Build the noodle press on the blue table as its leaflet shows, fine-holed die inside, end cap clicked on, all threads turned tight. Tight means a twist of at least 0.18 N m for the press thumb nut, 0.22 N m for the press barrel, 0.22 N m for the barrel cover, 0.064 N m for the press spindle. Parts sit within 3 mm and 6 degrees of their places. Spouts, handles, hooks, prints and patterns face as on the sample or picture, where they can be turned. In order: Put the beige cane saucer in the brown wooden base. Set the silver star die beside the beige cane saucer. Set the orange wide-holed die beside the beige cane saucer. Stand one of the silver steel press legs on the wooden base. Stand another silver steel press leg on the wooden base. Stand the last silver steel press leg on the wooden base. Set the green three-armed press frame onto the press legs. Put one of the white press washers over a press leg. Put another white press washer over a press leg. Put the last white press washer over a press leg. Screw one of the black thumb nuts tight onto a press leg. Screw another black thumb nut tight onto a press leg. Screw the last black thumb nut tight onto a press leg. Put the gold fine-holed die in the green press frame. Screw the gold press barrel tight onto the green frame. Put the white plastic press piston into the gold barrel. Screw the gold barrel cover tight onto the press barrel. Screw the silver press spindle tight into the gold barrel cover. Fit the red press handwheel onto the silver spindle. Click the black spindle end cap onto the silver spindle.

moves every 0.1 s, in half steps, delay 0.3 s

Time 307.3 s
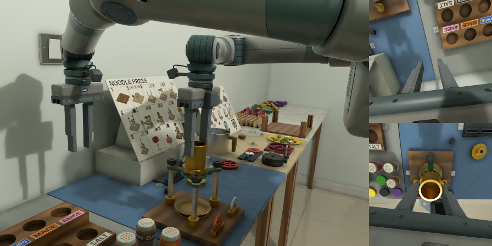C513 R511568443500600500569500572056e543498522 L433570447500600500443500418038e477478378

R503506502500658500500
R503506502500658500500
R503506502500660500500
R503506502500660500500
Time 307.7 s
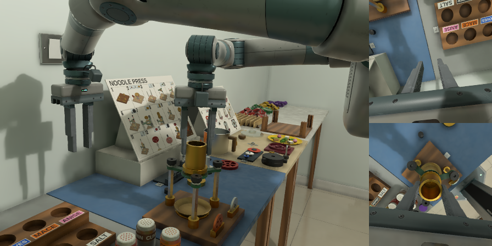C513 R511568443500600500600500498056e543501521 L433570447501600500443500418038e477478378

R503506502500658500500
R505506503500658500500e505522503
R506506502500658500500
R506506502500658500500
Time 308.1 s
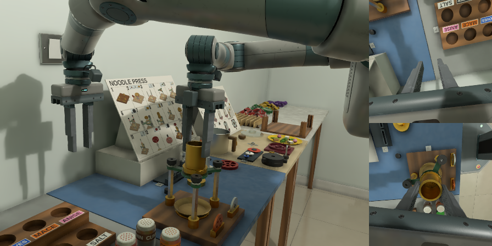C513 R511568443500600500565500424056e543503521 L433570447501600500443500418038e477478378

R506506502500658500500
R504506501500658500500
R504506501500658500500
R504506501500658500500
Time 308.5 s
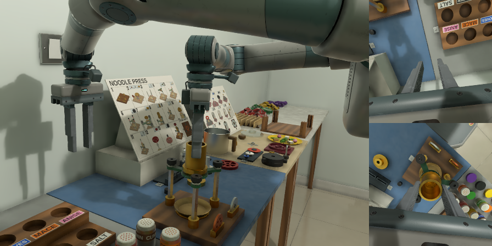C513 R511568444500600500488500401056e544506521 L432570447501600500443500418038e477478378

R504506501500658500500e505530496
R504506501500650500500
R504506501500612500500
R504506501500568500500
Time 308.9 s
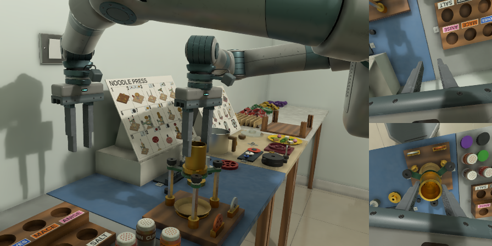C513 R511568444500600500425500434056e544510521 L433570447500600500443500418038e477478378

hold
hold
hold
hold
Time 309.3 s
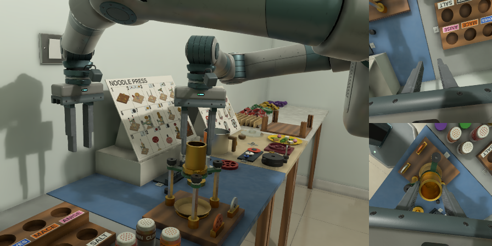C513 R511568444500600500400500495056e545514520 L433570447500600500443500418038e477478378

R504506501500500500510
hold
R503502499
hold
